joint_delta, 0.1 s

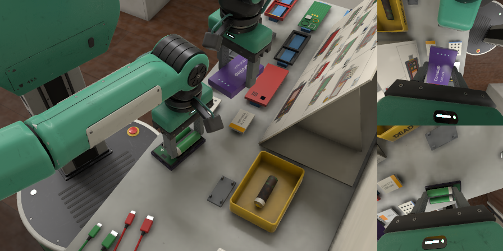R joints 97 6 -95 103 -84 85 -91, 448 98 32, -1 -1 -100, 13 -99 0, 64. L joints 107 59 -93 129 104 -93 -12, 433 242 112, 1 -1 -100, -99 -14 0, 59. Torso joints 517. Camera 861 -170 704, -51 34 -79, 61 79 -5

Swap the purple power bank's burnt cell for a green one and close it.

R495499496500494496501490 L500500500500500500500486
